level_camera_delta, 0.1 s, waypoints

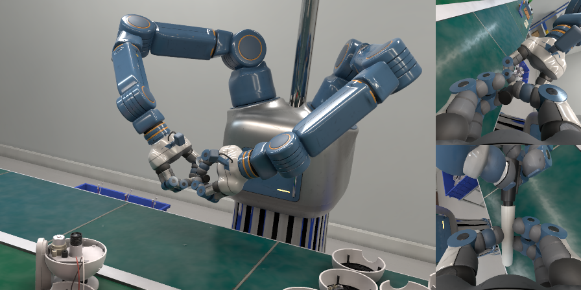R -36 375 1163, 63 76 -18, -69 44 -58, 10, tips 0 -17 107, 15 14 109, -15 16 109. L -4 346 1102, -76 43 48, -6 -79 61, 8, tips 0 16 108, 15 -14 108, -15 -17 109. Camera 1281, 2 24 97, 100 -9 0

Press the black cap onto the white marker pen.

R503496501516511497490t500511492i500489492m500490494 L497503496505483503496t500498499i500500499m501505497
